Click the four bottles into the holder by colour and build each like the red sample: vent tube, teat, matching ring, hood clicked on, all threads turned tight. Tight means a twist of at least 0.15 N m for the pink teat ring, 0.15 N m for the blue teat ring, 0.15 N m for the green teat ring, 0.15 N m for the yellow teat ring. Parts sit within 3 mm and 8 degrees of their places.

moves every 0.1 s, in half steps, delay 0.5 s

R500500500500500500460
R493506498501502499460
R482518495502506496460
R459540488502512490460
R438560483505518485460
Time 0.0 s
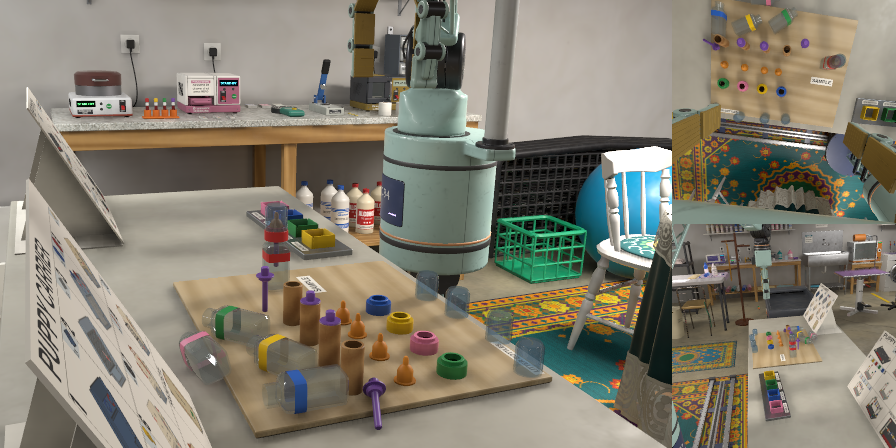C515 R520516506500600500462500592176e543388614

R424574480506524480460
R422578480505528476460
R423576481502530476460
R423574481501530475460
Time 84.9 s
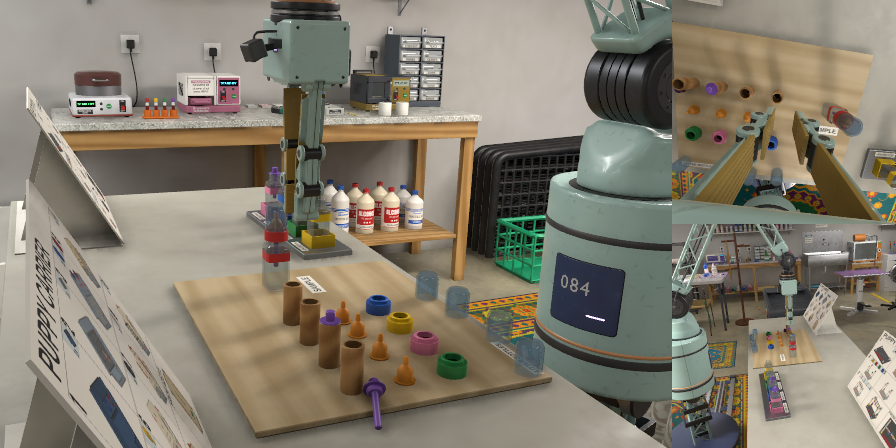C515 R491556489499600502461498592030e554376519

R506526428
R503518456
R502510478
R499506488
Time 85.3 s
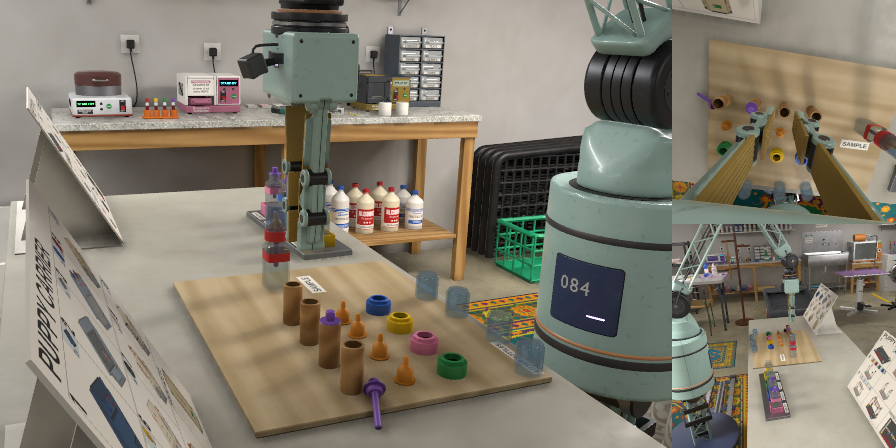C515 R493560467499600502462498592030e553381505

R498504496
hold
R500500500
hold
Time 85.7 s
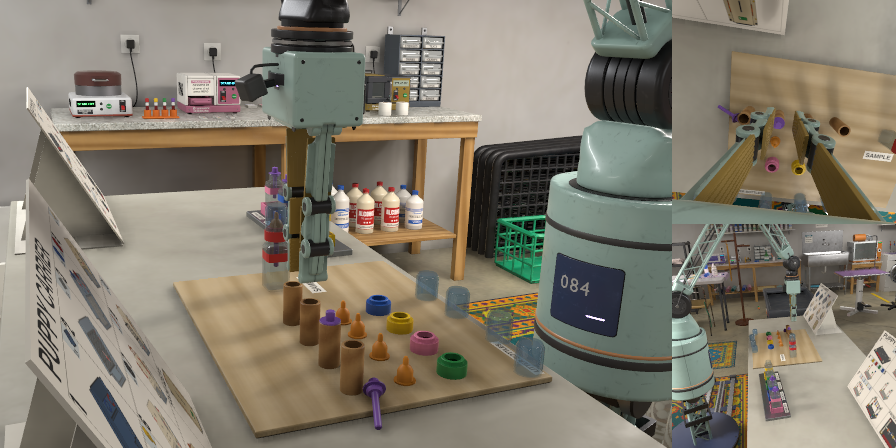C515 R494564456500600501462499593030e551385497

hold
hold
R510510503
R521522508
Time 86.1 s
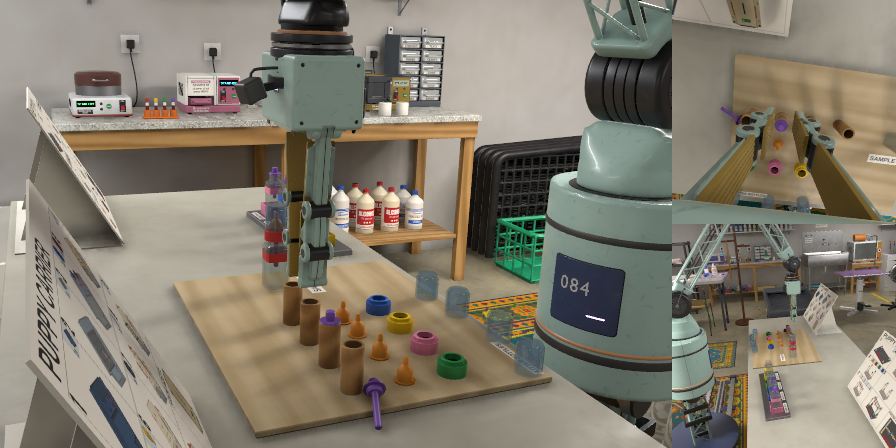C515 R494564455500600500462500593030e551385497

R533540513
R539550515
R527548510
R510536505
R502520502
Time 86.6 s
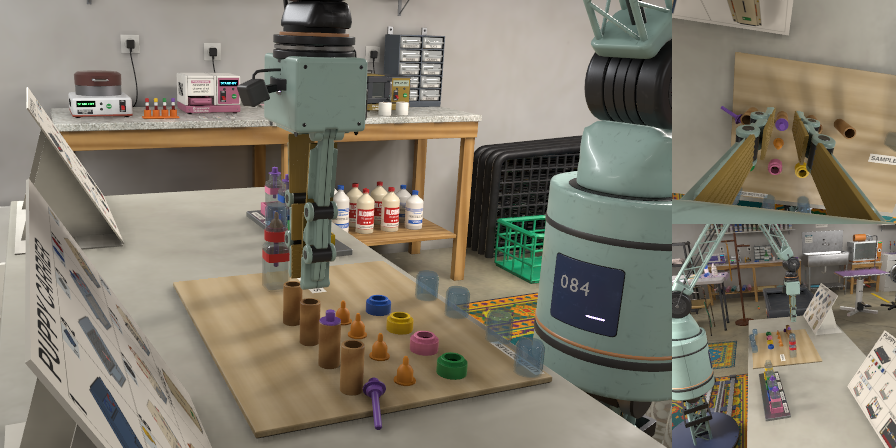C515 R497568456500600500462500593030e551386497

R500508500
R500502500
R500502500500500500478
hold
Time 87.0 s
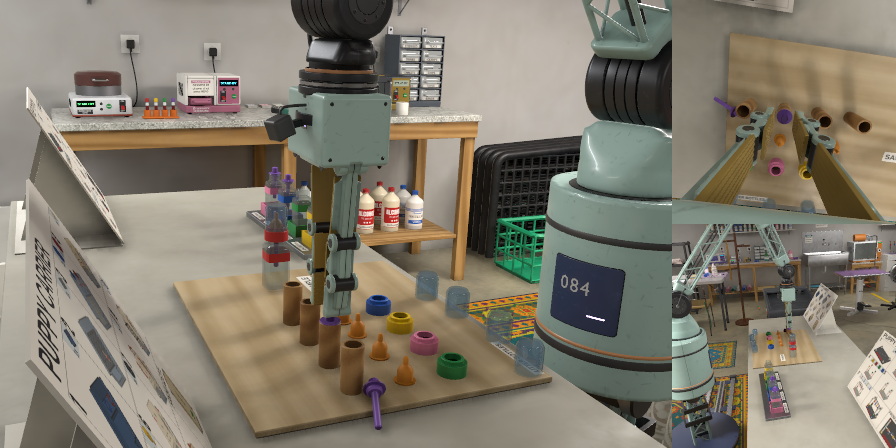C515 R502577458499600500462500593030e548389493

R500500500
hold
hold
hold
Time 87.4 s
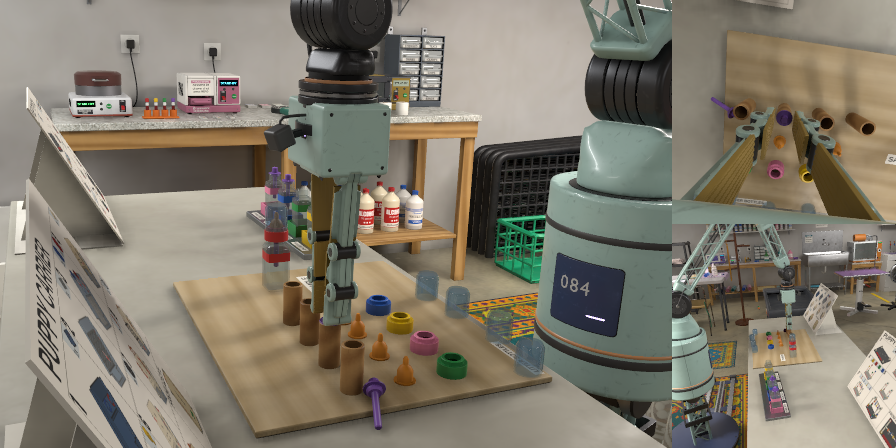C515 R502578458500600500462500593030e547390493

R500500500500500500497
R500500500500500500497
R500500500500500500497
R500500500500500500504
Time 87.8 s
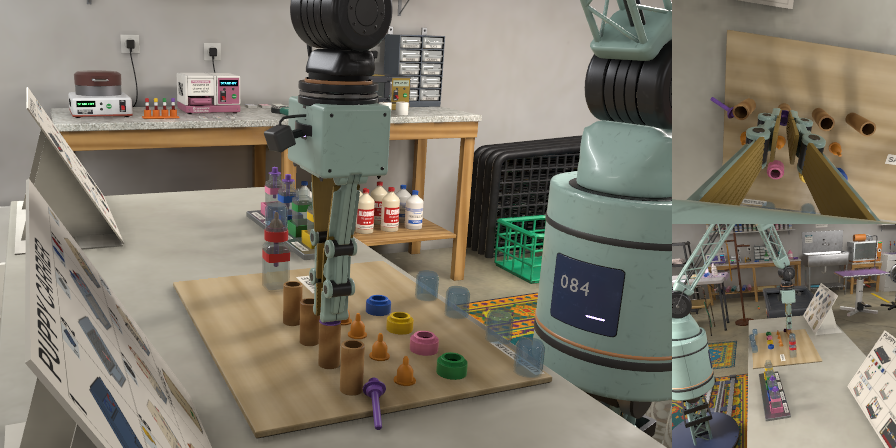C515 R502578458499600500462500593011e547390493

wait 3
R500482500
R500464500
R500442500
R500430504
R498428526
R494438554
R488454583
R486466601
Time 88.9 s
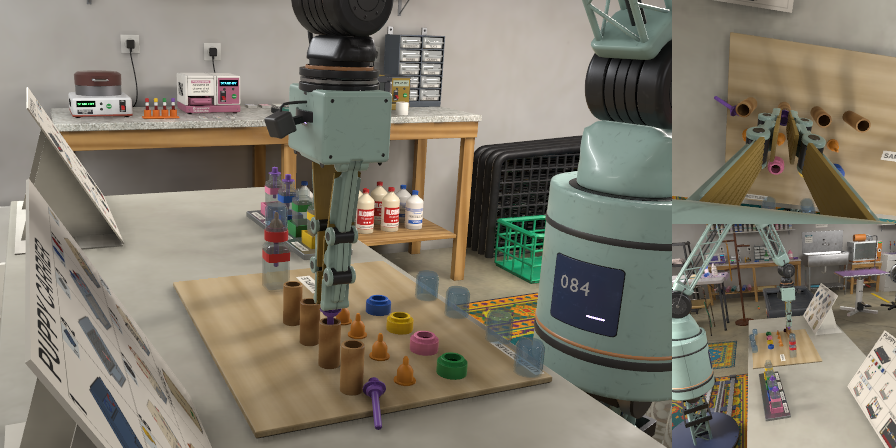C515 R502571458499600499462500593011e552385496

R486478609
R485484611504498500500
R485488611
R485490613
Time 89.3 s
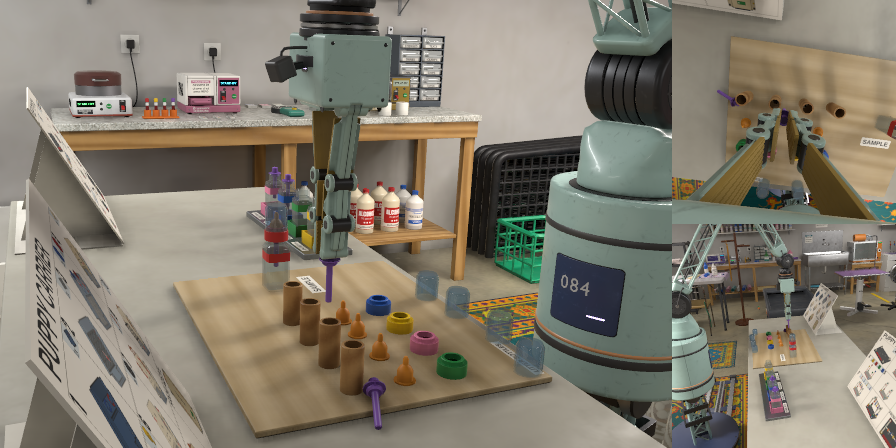C515 R500557468499600499462501592011e558377508

R485492613
R485494613
R485496613
R485498613506498500500
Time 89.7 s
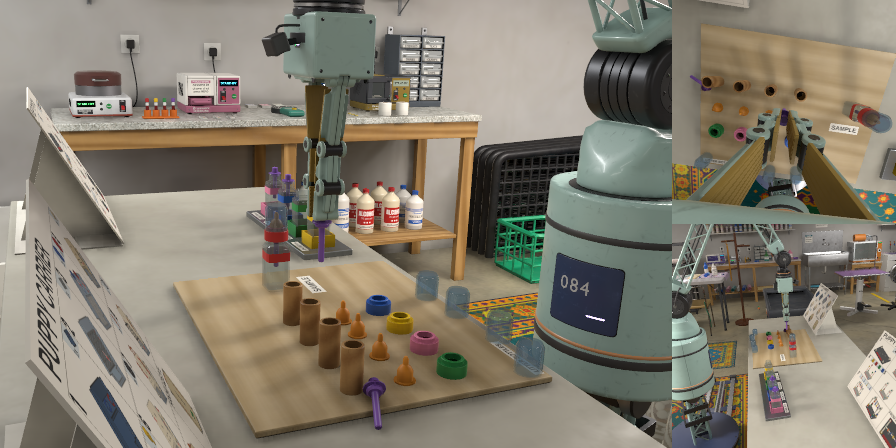C515 R497553492499600498461502592011e560372523

R487498613
R487498615
R485498613
R485500613504498498500
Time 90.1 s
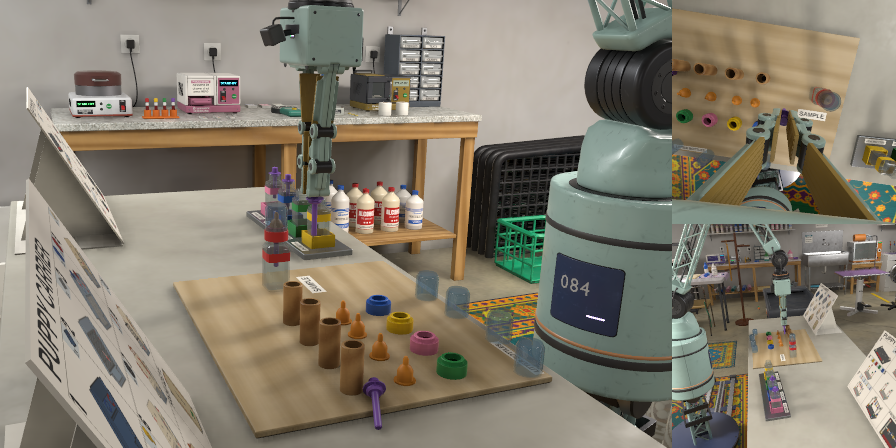C515 R494551519499600497461502592011e560370536

R485500613
R483500613506498500500
R485500613
R485502613
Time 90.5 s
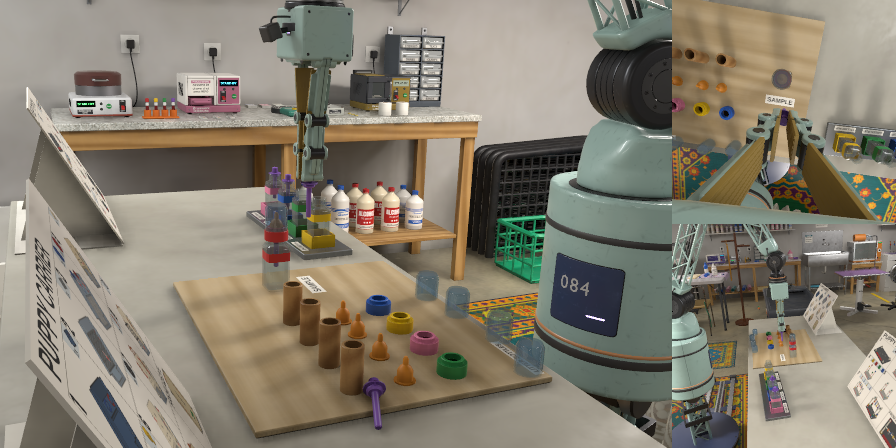C515 R491551540499600497460502592011e559369549

R485502615
R485502613
R485502611
R486500603
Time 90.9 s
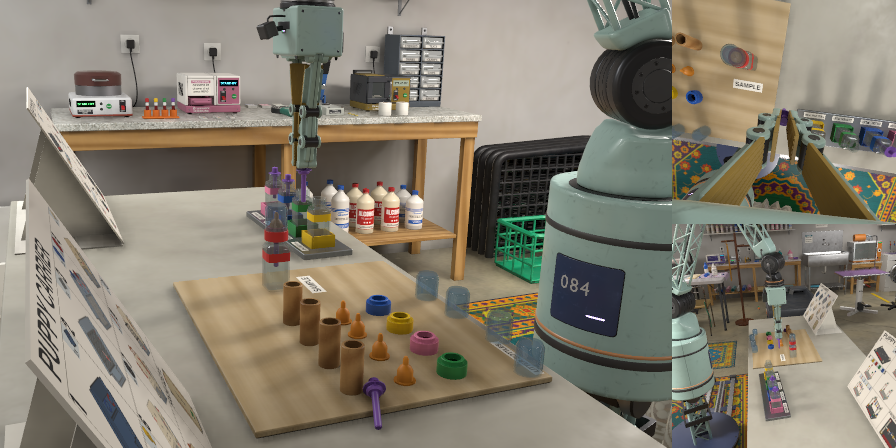C515 R488550567499600497459502591011e557370561

R490500579
R494500554
R496500530506498500500
R497500514
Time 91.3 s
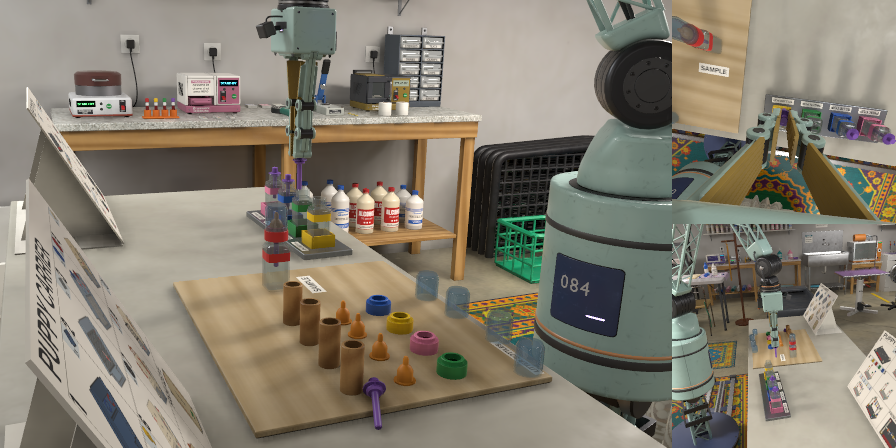C515 R484550590499600497459502591011e555372573

R498502504
hold
hold
hold
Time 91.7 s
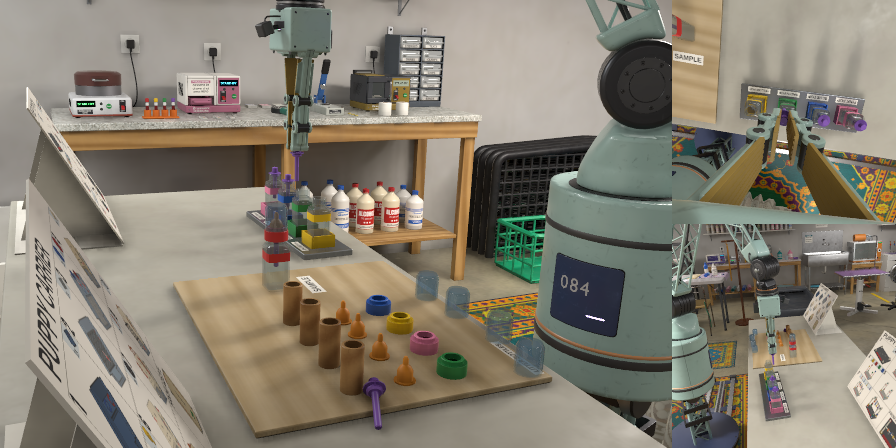C515 R483550601499600499458501591011e554373579

R508508505
R515520507
R517538507
R513552507
R508558505
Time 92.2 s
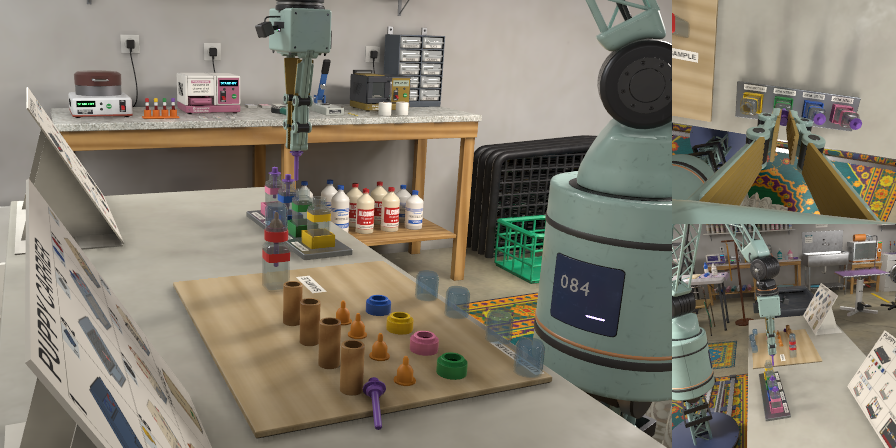C515 R483550601499600500458500591011e554373579

R504558502
R500544500500500500500
R498530500
R500516500
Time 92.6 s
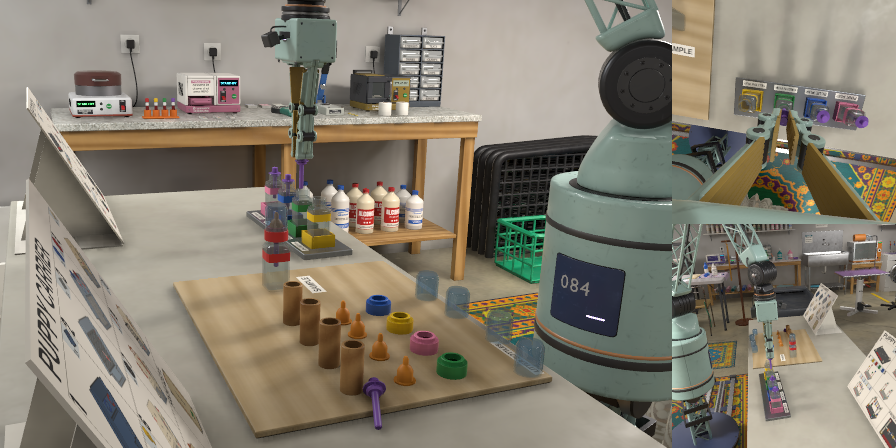C515 R486557602499600499458500591011e550376582

R500508500
hold
R500502500
hold
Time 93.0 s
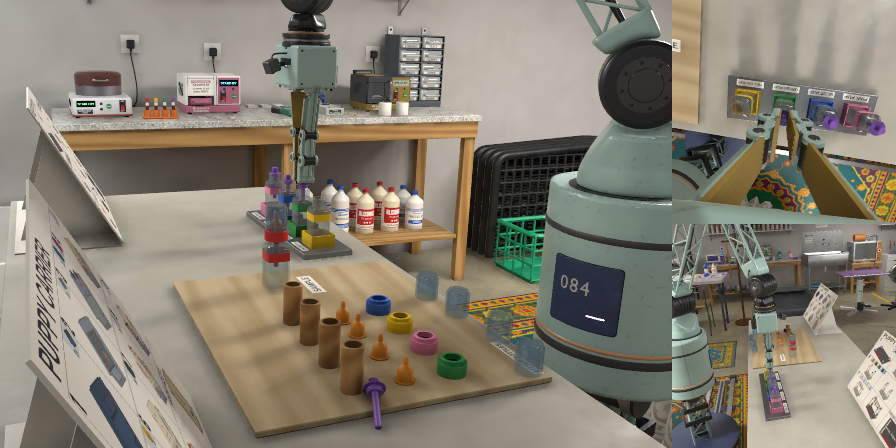C515 R487567603500600499458501591011e543381584

hold
R500502500500500500516
hold
hold
hold
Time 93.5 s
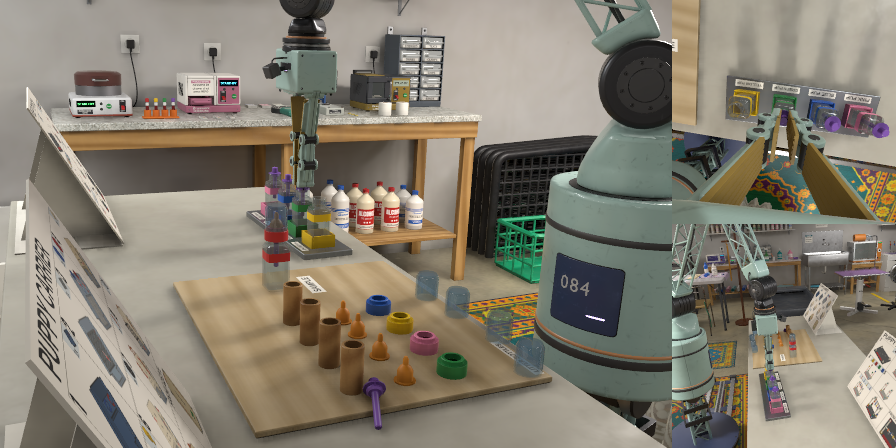C515 R487568603500600499458500591011e542381585

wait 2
R500490498
R500476494
R506466472500496500500
R511466435500490500500
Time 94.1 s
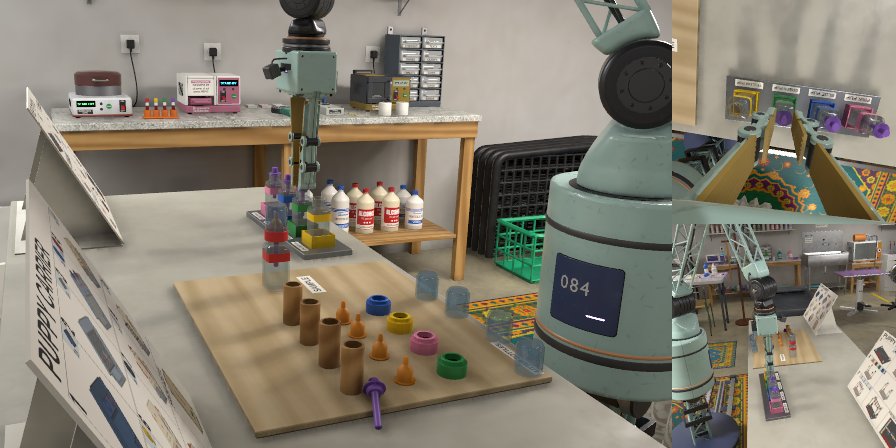C515 R487569603500600499458500591027e542381585

R515472405500486498500
R516480391500484498500
R517488389500482498500
R519494387498480498500
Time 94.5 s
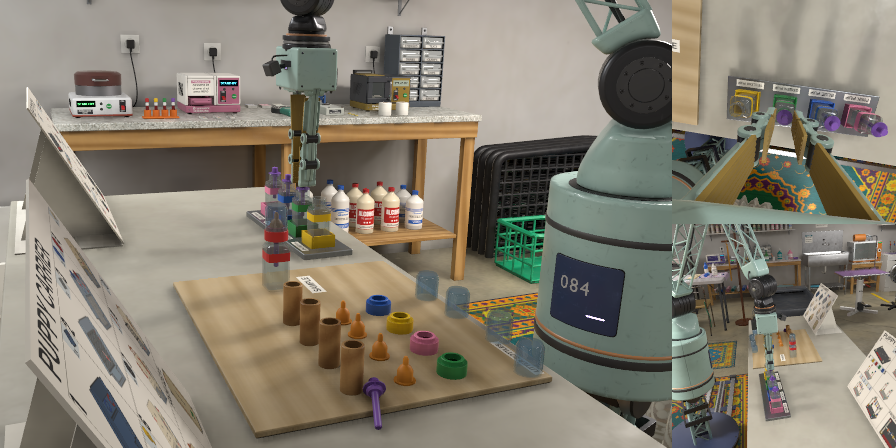C515 R487565602499600499458500591027e545379582

R517496389496480498500
R517498389496480498500
R517500387496478498500
R519504387496478498500
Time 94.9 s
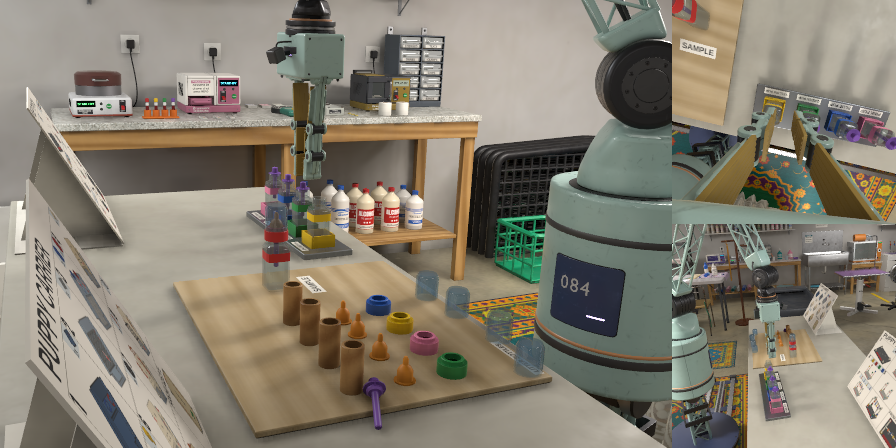C515 R490560578500600501447499585027e550374568

R519506387496478498500
R519506387496478498500
R519506387496476498500
R519508387496476498500
